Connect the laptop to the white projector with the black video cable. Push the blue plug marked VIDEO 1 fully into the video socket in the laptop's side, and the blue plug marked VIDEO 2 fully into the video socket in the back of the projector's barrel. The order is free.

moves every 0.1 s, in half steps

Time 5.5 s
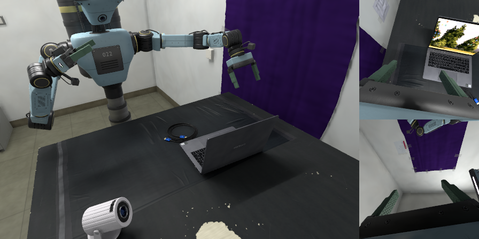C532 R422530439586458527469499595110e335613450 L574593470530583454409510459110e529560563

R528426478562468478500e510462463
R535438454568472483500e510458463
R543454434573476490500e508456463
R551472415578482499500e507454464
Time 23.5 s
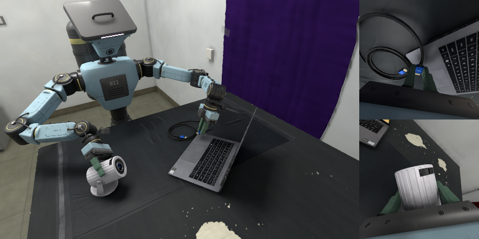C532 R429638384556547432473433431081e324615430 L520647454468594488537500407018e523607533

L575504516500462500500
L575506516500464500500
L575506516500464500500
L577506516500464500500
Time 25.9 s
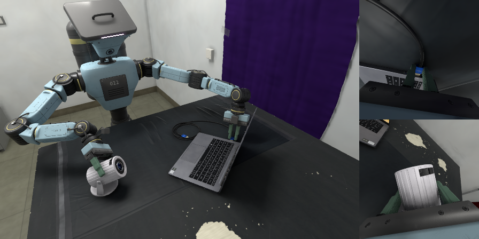C532 R429638384556548432473433431081e324615430 L557656450484594470588500453018e520605526

L499500498
L500500500
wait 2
L500498500
L503496501
L503498501498500501500
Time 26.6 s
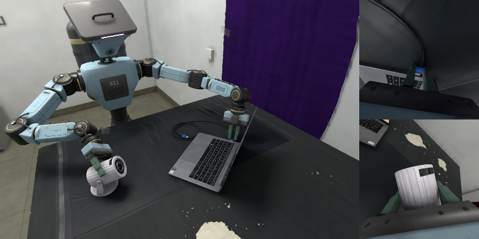C532 R429638384556548432473433431081e324615430 L557656450484594470588500453018e520605525

L500500500
hold
hold
hold
L499500498
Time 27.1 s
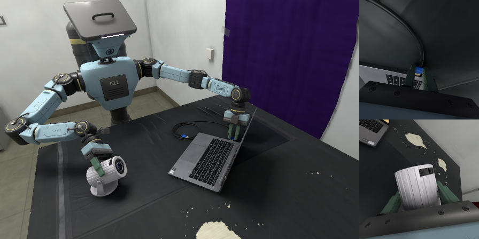C532 R429638384556548432473433431081e324615430 L557655450484594470588500453018e520606526

hold
L499500496
hold
L499502496
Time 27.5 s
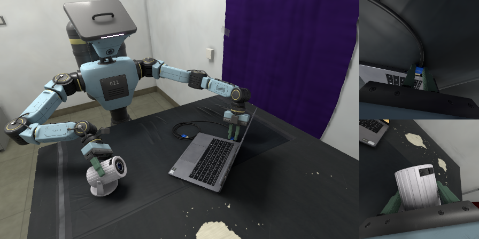C532 R429638384556548432473433431081e324615430 L557655449484594470588500453018e520605525

L499502496
L498500494
hold
hold
L496502495
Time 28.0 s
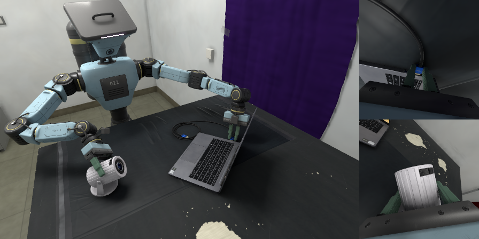C532 R429638384556548432473433431081e324615430 L557655449484594470588500453018e520605525

hold
hold
L496500495507500495500
L495500493511500494500
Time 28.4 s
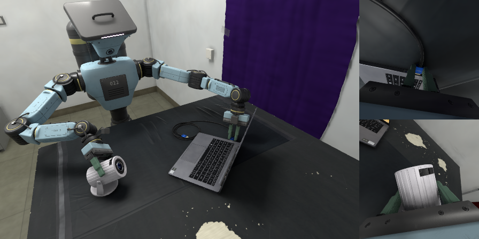C532 R429638384556548432473433431081e324615430 L557655449485594470588500453018e520605524

L495504491495502504500
L495506491481502511500
L495504493494500502500
L495500493514500491500
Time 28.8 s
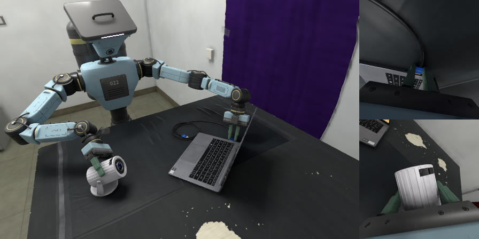C532 R429638384556548432473433431081e324616430 L556655449483593468588500453018e520606525

L495502491504502499500
L495504491484502510500
L495504493494500502500
L495500493514500491500
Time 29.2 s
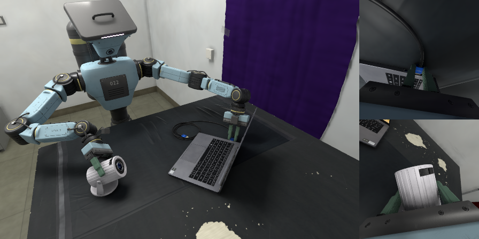C532 R429638384556548432473433431081e324616430 L556655448483593469588500453018e520606524

L495502491504500499500
L495504491484500510500
L495504493494502502500
L495500493514502491500
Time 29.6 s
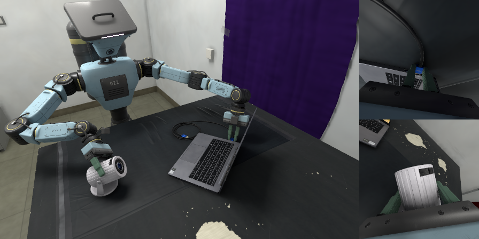C532 R429638384556547432473433431081e324616430 L556655448484594469588500453018e520606524

L495502491504500499500
L495504491484500510500
L495504493494502502500
L495500493514502491500
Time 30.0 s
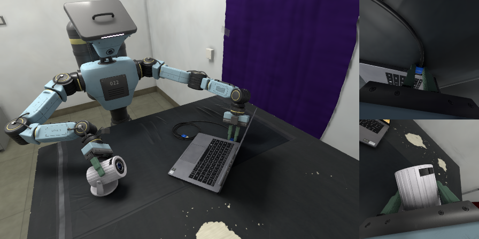C532 R429638384556547432473433431081e324616430 L556655448484594469588500453018e519606524

L493500492509500495500
L495504491493500505500
hold
hold
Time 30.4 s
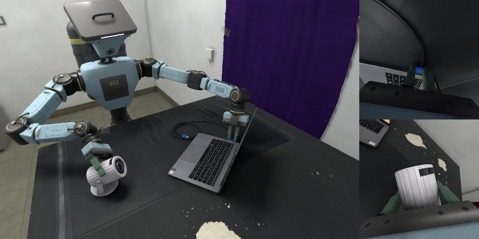C532 R429638384556547432473433431081e324616430 L556655447485594470588500453018e519605523

hold
L495502491505502496500
L495502491509502495500
L492504490495500504500
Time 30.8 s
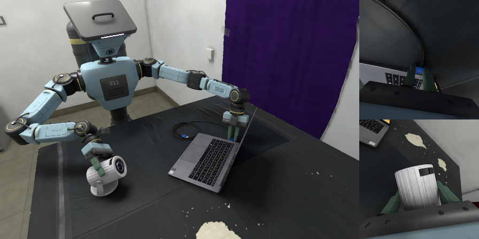C532 R429638384556547432473433431081e324616430 L556655447486595474588500453018e518604521

L492506490481500511500
L495504491494502502500
L495500491514502493500
L493502492502500499500
